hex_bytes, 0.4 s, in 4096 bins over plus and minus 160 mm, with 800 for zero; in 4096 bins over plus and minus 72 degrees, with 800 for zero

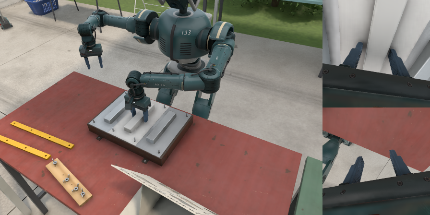R -400 697 1153, 0 100 1, -99 0 -11, 57. L -138 775 816, 0 100 0, -85 0 52, 57. Base. Camera 842, -3 66 75, 100 5 0

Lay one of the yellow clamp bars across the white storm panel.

8008008008008008007AE7FF8007288008008007AF800800800
